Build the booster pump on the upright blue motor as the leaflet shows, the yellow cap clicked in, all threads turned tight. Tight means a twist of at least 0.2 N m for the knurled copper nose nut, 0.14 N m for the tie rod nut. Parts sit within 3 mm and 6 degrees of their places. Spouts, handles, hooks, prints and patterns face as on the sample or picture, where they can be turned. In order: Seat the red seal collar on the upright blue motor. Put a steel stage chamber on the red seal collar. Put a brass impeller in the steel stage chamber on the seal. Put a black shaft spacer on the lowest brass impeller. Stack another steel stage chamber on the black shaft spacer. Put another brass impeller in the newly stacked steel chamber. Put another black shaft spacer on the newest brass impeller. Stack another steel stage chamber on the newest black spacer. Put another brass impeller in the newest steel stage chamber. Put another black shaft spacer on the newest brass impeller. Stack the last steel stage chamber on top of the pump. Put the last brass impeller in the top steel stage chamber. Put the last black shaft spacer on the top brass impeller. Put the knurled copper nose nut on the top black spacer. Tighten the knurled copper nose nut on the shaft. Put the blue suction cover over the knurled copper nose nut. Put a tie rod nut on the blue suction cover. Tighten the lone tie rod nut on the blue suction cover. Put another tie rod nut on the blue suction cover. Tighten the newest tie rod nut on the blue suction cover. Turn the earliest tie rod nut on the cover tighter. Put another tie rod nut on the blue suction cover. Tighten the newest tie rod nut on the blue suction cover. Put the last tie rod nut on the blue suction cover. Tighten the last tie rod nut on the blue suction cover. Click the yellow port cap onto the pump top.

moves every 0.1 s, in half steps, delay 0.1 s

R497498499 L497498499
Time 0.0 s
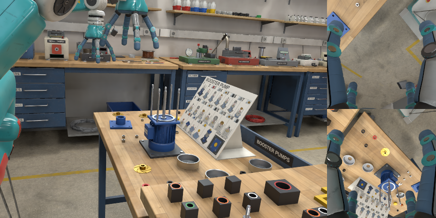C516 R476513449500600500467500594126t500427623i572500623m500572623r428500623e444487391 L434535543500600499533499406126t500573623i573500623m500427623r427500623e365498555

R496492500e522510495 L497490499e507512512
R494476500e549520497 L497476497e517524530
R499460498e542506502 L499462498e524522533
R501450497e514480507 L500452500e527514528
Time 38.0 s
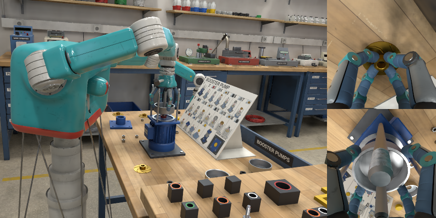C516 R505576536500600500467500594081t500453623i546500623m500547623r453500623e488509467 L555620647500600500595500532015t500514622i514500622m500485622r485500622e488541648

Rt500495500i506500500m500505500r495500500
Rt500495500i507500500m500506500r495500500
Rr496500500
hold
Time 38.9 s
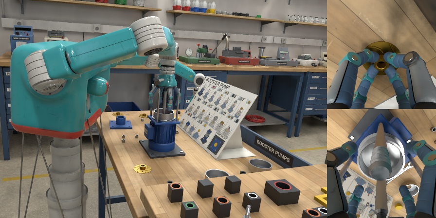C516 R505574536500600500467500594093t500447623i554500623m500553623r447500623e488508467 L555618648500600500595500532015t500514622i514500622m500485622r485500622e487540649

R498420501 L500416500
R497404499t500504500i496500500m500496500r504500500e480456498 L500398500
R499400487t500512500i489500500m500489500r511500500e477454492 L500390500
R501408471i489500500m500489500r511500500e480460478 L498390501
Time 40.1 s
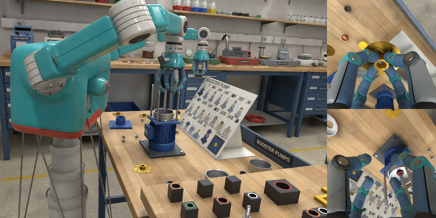C516 R509556498500600501468500595041t500473624i527500623m500527624r473500624e478501433 L552554640500600500595500532015t500514622i514500622m500485622r485500622e481511648

R503566423t500501500i498500500m500498500r501500500e486532439 L463442420
R504572429e486536445 L460454413
R503578434 L458464407e489472494
R505580438m500501500 L457470405e492472490
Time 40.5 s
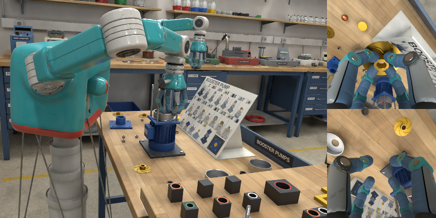C516 R510570484500600501469499595038t500474623i525500623m500525623r475500623e476506423 L545545624500600500595500533015t500514622i514500622m500485622r485500622e479506648

R503582445 L456478403
R503586449 L456484403
R503588454 L456488403
R501590454 L455490402
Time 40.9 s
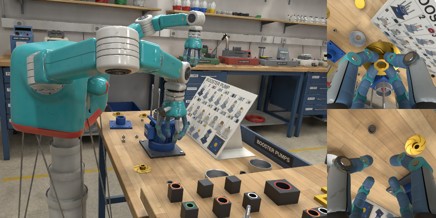C516 R511589472500600500469500595038t500474624i526500623m500526623r474500623e474516414 L535541603500600500595500533015t500514622i514500622m500485622r485500622e478501645

R500588459 L454494402
R501584465e503540490 L454498402e512480465
R500570474498502501500 L456500403e514480460
R499548483 L456502403498500501500e518482454
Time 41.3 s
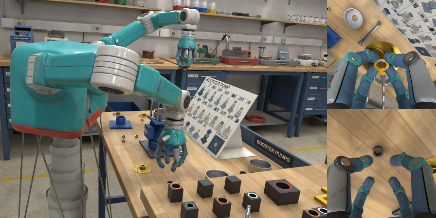C516 R512608464500600500469500595038t500474624i526500623m500526623r474500623e473526410 L526541582500600501595500533015t500514622i514500622m500485622r485500622e481498639

R499524492 L454504404
L454508402
L454510402
L455514406
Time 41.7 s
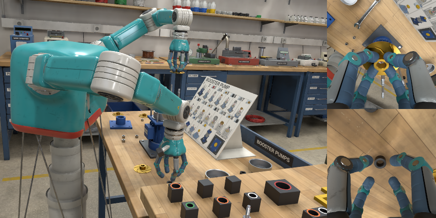C516 R512613462499600500470500595038t500474624i526500623m500526623r474500623e474529410 L516543561500600500595500533015t500514622i514500622m500485622r485500622e485494627

L458518407
L458522413
L468522433
L478520457
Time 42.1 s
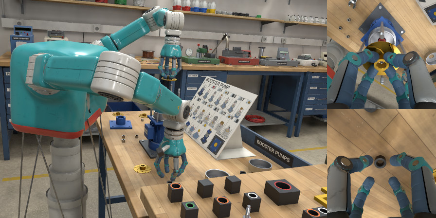C516 R512613462499600500470500595038t500474624i526500623m500526623r474500623e474529410 L508548541500600501595500533015t500514622i514500622m500485622r485500622e489493612

L488512481
L495502493
hold
hold
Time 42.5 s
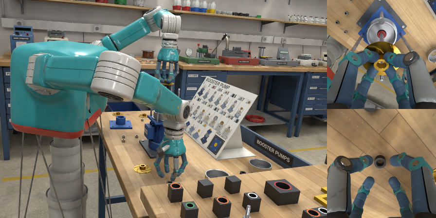C516 R512613462499600500470500595038t500474624i526500623m500526623r474500623e474529410 L506551537500600500594500533015t500514622i514500622m500485622r485500622e491493607

R502518499 L498508501e498498501
R504538500501500497500t500505500i495500500m500496500r505500500 L497518499
R503538501t500513500i487500500m500488500r513500500 L497520499
R500524500t500513500m500488500 L498518501
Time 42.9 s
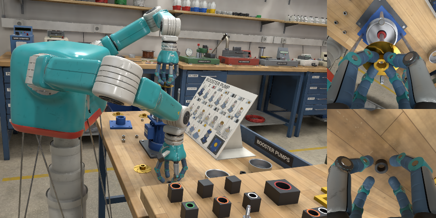C516 R513619462500600500470500595035t500476624i524500624m500524623r476500624e475532410 L506554537500600500594500533015t500514622i514500622m500485622r485500622e491493607

R498512501t500507499m500488499r512500499 L498518501
R498502501t500506499i493500499m500494499r507500499 L497518499
Rt500505498i493500497m500495497r506500497 L497524499
Rt500510495i486500492m500488493r513500492 L498534501
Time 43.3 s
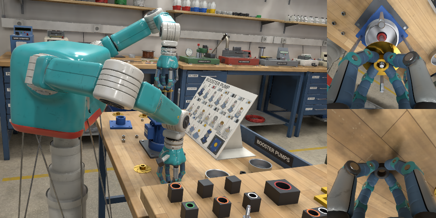C516 R513621462501600500470500595017t500486624i515500624m500516624r485500624e475534411 L506559537500600500594500533015t500514622i514500622m500485622r485500622e492495607

Rt500514491i479500487m500480488r520500487 L498550501
Rt500514492r520500488 L496558502
L496554502
L496542502497500499500
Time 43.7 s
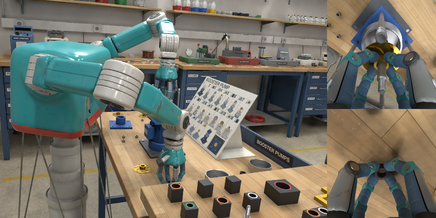C516 R513621462500600500470500595015t500487623i514500623m500515623r486500623e475534411 L506570537500600500594500533015t500514622i514500622m500485622r485500622e494499606

L496530502
L498516501t500491495i488501494m499514493r514501493
L498506501t500497498i496500498m500505498r505500498
L498498501t500501500i501500500m500499500r499500500
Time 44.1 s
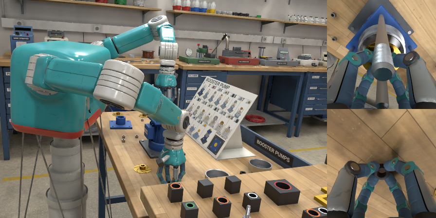C516 R513621462500600500470500595015t500487623i514500623m500515623r486500623e475534411 L506576537500600499594500533015t500514622i514500622m500485622r485500622e496503606

Lt500502500i502500500m500498500r498500500
Lt500503500i503500500m500497500r497500500
Lt500504500i504500500m500496500r496500500
Lt500506500i506500500m500495500r495500500
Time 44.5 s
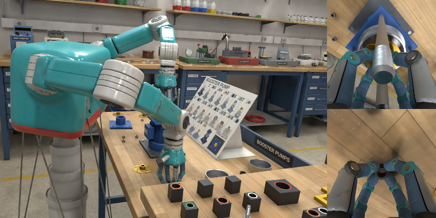C516 R513621462500600500470500595015t500487623i514500623m500515623r486500623e475534411 L506576537500600499594500533021t500517623i516500622m500482623r482500623e496503606

L498496501
hold
R498492501 L498492501
R499470503 L498472501m500499500
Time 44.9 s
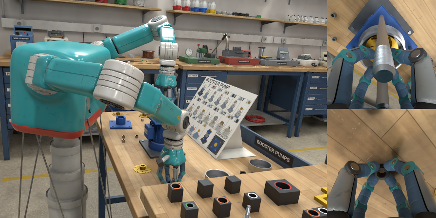C516 R513621463500600500470500595015t500487623i514500623m500515623r486500623e475534411 L506576537500600499594500533031t500522623i522500623m500478623r478500623e496502606

R500444504 L497448499
R498418512 L498426501
R497400519e493448505 L501412502t500505500i506500500m500495500r495500500
R496394528e496446510 L499408509t500514500i514500500m500487500r487500500
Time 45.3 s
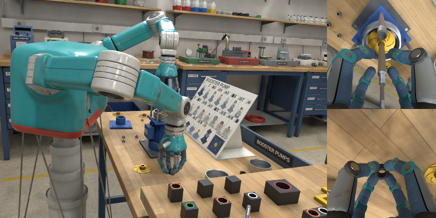C516 R513608464501600500470500595015t500487623i514500623m500515623r486500623e474528410 L506564537500600499594500533032t500522623i522500623m500477623r478500623e494499607

R495396536e498446516 L498410522t500521500i522500500m500479500r479500500
R495400545 L496428547503498501500t500526500i526500500m500474500r474500500
R494402554 L494452570t500524500i526500500m500474500r474500500
R493408561 L494480585i518500500
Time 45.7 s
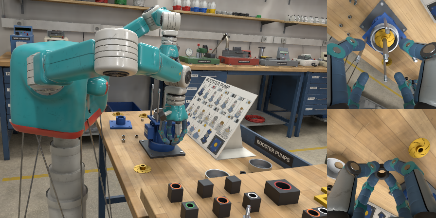C516 R512586473501600500470500595015t500487623i514500623m500515623r486500623e473517413 L505547544500600500594500533077t500546623i544500623m500456623r456500624e489492612

R492412566498498501500 L492500592e469504584
R493416572 L492520592
R491422577e517460558 L491534588
R490428582e516458565 L493546583
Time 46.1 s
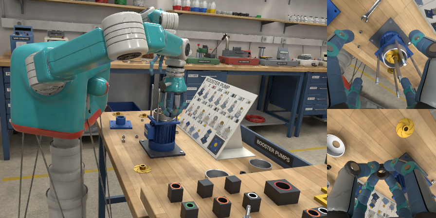C516 R510568488500600499469501595015t500487623i514500623m500515623r486500623e476508422 L504549564500600500594500534102t500558623i558500623m500442623r442500623e482493630

R491432584 L493554578
R491438588502498499500 L493562572500498500500
R490442593 L493568568
R490452597e510474589 L495574561
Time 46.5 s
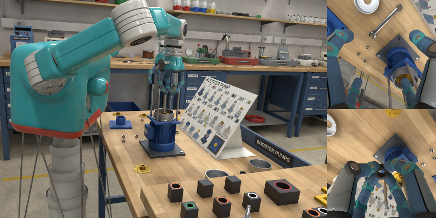C516 R508552509500600500468500595015t500487623i514500623m500515623r486500623e481499442 L503564582499600500594501534103t500558623i558500623m500442623r442500623e475502648

R488460602500498500500e506478595 L494578554
R487476600e506490595 L494580550
R489494593e506500588 L496582547
R491516568e507510564 L494586544
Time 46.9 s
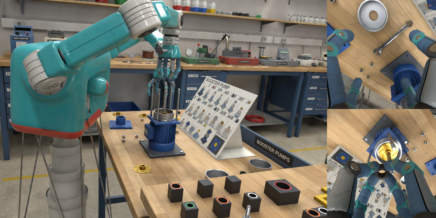C516 R506547528500600500467500594015t500487623i514500623m500515623r486500623e482496458 L502580592499600500594501534103t500558623i558500623m500442623r442500623e473508655

R494528539e507514534 L494586539
R497522514 L496584532
R499506503 L497578529
L496564523
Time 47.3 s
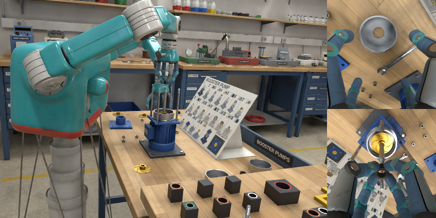C516 R505552536500600500467500594015t500487623i514500623m500515623r486500623e483498467 L502599600499600500594501535103t500558623i558500623m500442623r442500623e472516659

L496546517
L497524508
hold
hold
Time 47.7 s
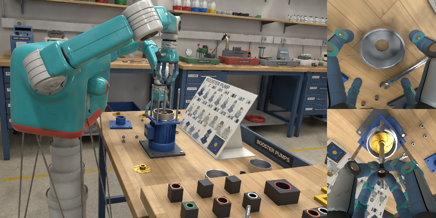C516 R506552536500600500467500594015t500487623i514500623m500515623r486500623e483498467 L501608603499600500594501535103t500558623i558500623m500442623r442500623e472521660

hold
R498510501t500514492i478500486m500478487r521500487 L498520501e511504491
R498522501t500515492r522500487 L499542503t500493500i496500500m500504500r504500500
R499526498i477500486 L499542503t500485500i488500500m500512500r512500500
R497522499 L499528503i488500500
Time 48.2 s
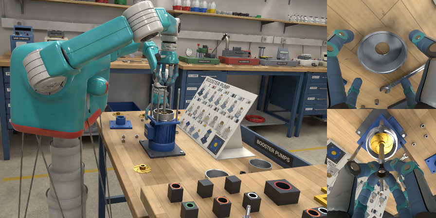C516 R506554536500600500467500594015t500487623i514500623m500515623r486500623e484499467 L501613604500600500594500534101t500557623i558500623m500442623r443500623e474522659

R497520499500498500500 L498512501t500492500i488500500m500512500r512500500
R498524501 L497502499t500508500i499500500m500501500r501500500
R498542501 Lt500502501i492500500m500509500r508500500
R498558501e511524500 Lt500493500i483500498m500518498r518500498
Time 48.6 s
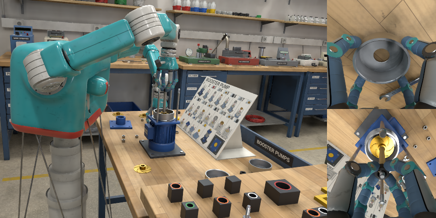C516 R506561536500600500466500594015t500487623i514500623m500515623r486500623e486503466 L501617604500600500594500535084t500549623i547500623m500452623r452500623e476525659

R497562499e510522503 Lt500485499i476500496m500524496r524500496
R497554499
R498530501 Lt500490499r523500496
Lm500522496
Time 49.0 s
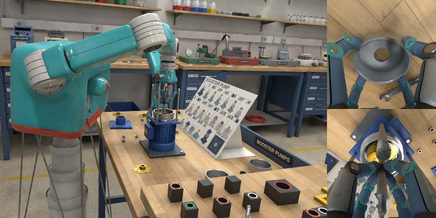C516 R506573536500600500466500594015t500487623i514500623m500515623r486500623e488507467 L501617604500600500594500535078t500546624i545500623m500455623r454500623e476525659

R497498499
L498498501
hold
R498502501
R498510501t500514492i480501487m500480488r520501488 L500498500
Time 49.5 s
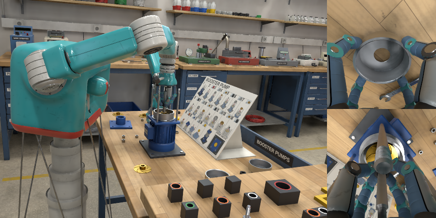C516 R506574536500600500466500594015t500487623i514500623m500515623r486500623e488508467 L501617604500600500594500535078t500546624i545500623m500455623r454500623e476525659

R497510499t500506497i490500496m500490496r509500496
R497502499t500499500i501500500m500501500r499500500
R498496501t500498500i502500500m500502500r498500500
Rt500497500i503500500m500503500r497500500
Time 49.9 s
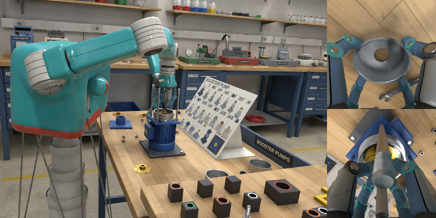C516 R505576536500600500466500594018t500486623i515500624m500517623r484500623e488509467 L502617604500600500594500535078t500546624i545500623m500455623r454500623e476525659

Rt500497500i503500500m500503500r497500500
Rt500493500i507500500m500507500r494500500
Ri506500500m500504500
Rm500503500
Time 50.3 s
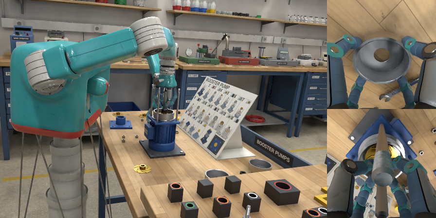C516 R505576536500600500466500594027t500480623i520500623m500521623r480500623e488509467 L502617604500600500594500535078t500546624i545500623m500455623r454500623e476525658

hold
hold
L498500501
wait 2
R499470498 L498474501
R500438500 L499446498
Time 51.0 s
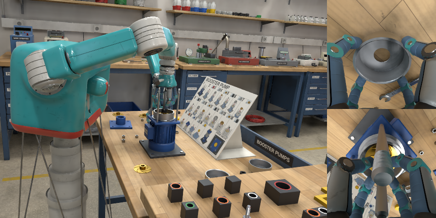C516 R505576536500600500466500594032t500477623i523500623m500523623r477500623e488509467 L501617604499600500594501535078t500546624i545500623m500455623r454500623e476525659

R498410501 L501416491
R495396498500502500500t500496500i503500500m500504500r497500500e478452498 L499398487
R491394482e474448485 L501392482i478499496r523499496
R484404461t500497500m500503500r497500500e476454462 L501392476i478499496r523499496
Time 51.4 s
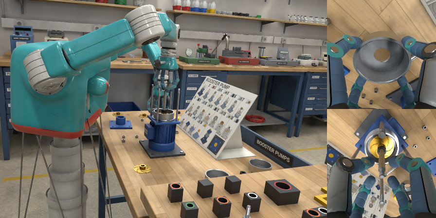C516 R505556535500600500467500594035t500476623i524500623m500524623r476500623e485501466 L502598602500600500594500535078t500546624i545500623m500455623r454500623e471518660

R475436433e479466433 L502394469i478499496r523499496
R467472410500502500500e480480409 L503398460i478499496r523499496
R465514404e483498401 L502404452i478499496r523499496
R467544410500502500500 L501406445i478498496r523498496
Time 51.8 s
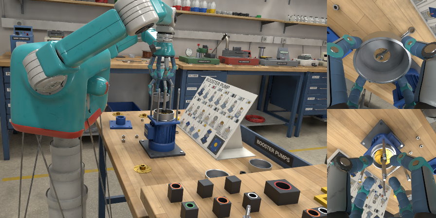C516 R500546519500600500468500595039t500474623i526500624m500526623r474500623e480493453 L502577595500600500594500534078t500546624i545500623m500455623r454500623e469509658

R471568423 L503410438i478498496r523498496
R473584435 L504418431i478498496r523498496e528458447
R477592444498502501500 L504424425i478498496r523498496e531458438
R480596452 L503430419i478498496r523498496e531460433
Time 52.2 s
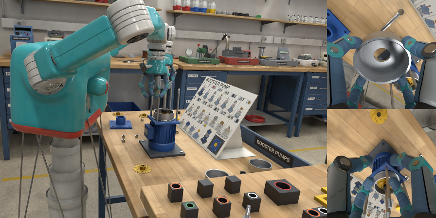C516 R494562503501600500469500595039t500474623i526500624m500526623r474500623e478499435 L503558581499600500594500534078t500546624i545500623m500455623r454500623e474501648

R483598459 L504440414i478498496r523498496e532466426
R485602463 L505446407499502498500i478498496r523498496e531468418
R486604467 L504456403i478498496r523498496
R488604470e514552486 L504466399i478498496r523498496
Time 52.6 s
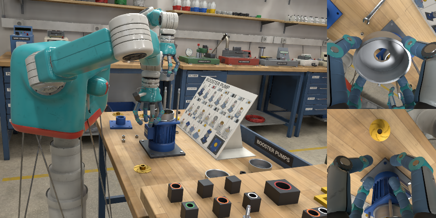C516 R491585494500600500469501595039t500474623i526500624m500526623r474500623e479508427 L504546561500600500594500533078t500546624i545500623m500455623r454500623e481493632

R489604474e514556488 L505482401i478498496r523498496
R489598479e514556492 L503496406i478498496r523498496
R491580484500502500500 L502514430i478498496r523498496
R494556490 L500524459i478498496r523498496
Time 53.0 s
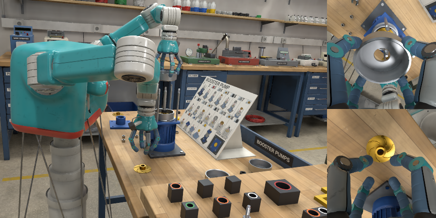C516 R489609489500600500470500595039t500474623i526500624m500526623r474500623e483523424 L505545539500600500594500533078t500546624i545500623m500455623r454500623e488490609

R496528495 L500516485i478498496r523498496
L498502496i478498496r523498496
Li478498496r523498496
Li478498496r523498496
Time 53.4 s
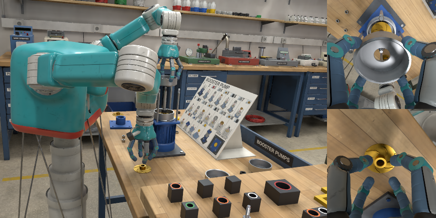C516 R488613488500600500470500595039t500474623i526500624m500526623r474500623e484526424 L506547537500600500594500533078t500546624i545500623m500455623r454500623e489491607

L498496501i478498496r523498496
Li478498496r523498496
R500508500 L497504499i479498496m500521496r522498496
R502528499 L496520500t500491499i480497496m500520496r521497496
R502538499t500509500i491500500m500491500r509500500 L496540500i480497496r521497496
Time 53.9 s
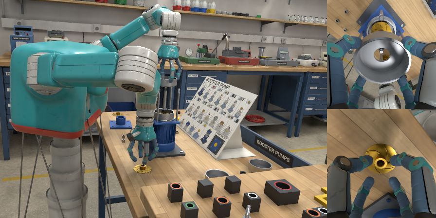C516 R489616488500600500470500596039t500474623i526500624m500526623r474500623e484528425 L505550537500600500594500534078t500546624i545500623m500455623r454500623e490492607

R500532500t500512500i487500500m500488500r513500500 L497554499t500492499i480497497m500519497r520497497
R498518501t500513500i487500500m500488500r513500500 L497564499500502500500i481497497r520497497
Rt500503499i495500498m500496498r504500498 L496570500i481497497r520497497
Rt500506497i490500495m500490495r510500495 L496568500i481497497m500518497r520497497
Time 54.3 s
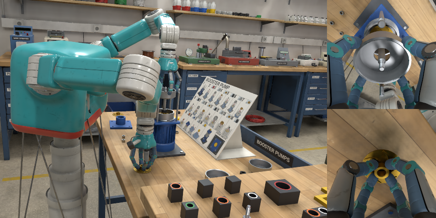C516 R489621488500600500470500596019t500485624i516500624m500517624r484500624e485532425 L505562536500600500594500533078t500546623i545500623m500455623r454500623e492496606

Rt500511493i484500490m500484490r516500490 L496562502i481497497r520497497
Rt500514493i481500489m500481490r519500489 L498546501i481497497r519497497
Rr518500490 L498530501i481497497r519497497
L497512499t500496500i490499499m500509499r510498499
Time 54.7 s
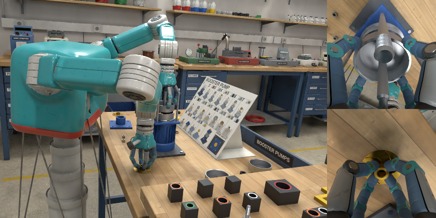C516 R489621488500600500470500596016t500486622i514500622m500515622r486500622e485532425 L505575537500600500594500533078t500546623i545500623m500455623r454500623e496502605

Lt500499500i500500501m500500501r501500500
Lt500502500i501500500m500498500r499500500
Lt500503500i503500500m500497500r497500500
Lt500504500i503500500m500497500r497500500
Lt500506500i507500500m500493500r494500500
Lt500504500
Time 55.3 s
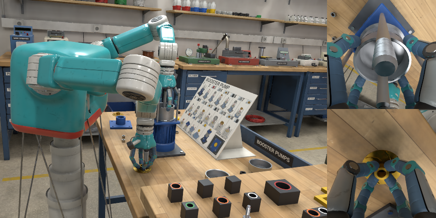C516 R489621488500600500470500596015t500486622i514500622m500515622r486500622e485532425 L505576536500600500594500533084t500550624i548500623m500452623r451500623e496503605

hold
hold
hold
R500468500 L498470501
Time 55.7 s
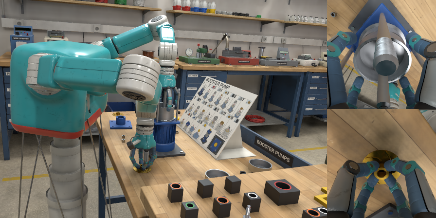C516 R489621488500600500470500596015t500486622i514500622m500515622r486500622e485532425 L505576536500600500594500533094t500553624i553500624m500446624r446500623e496503605

R500438500 L498438501
R500412504502500499500 L498412501
R500396506e479430491 L502398504t500495500i497500500m500503500r504500500e473456509
R504386509 L504400520t500487500i489500500m500511500r512500500
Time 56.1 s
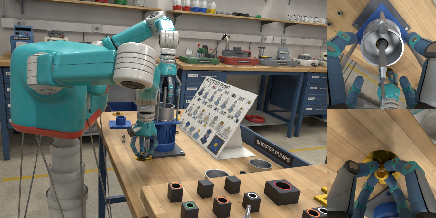C516 R489607489500600501470500595015t500486622i514500622m500515622r486500622e483525424 L505562537500600500595500533094t500553624i554500624m500446624r446500623e494498606

R503384514 L507414543
R506388519 L513450575i489500500m500511500r512500500
R508390525 L520486598i489500500m500511500r512500500
R510392530e486446525 L521510608t500494500i488500500m500512500r512500500
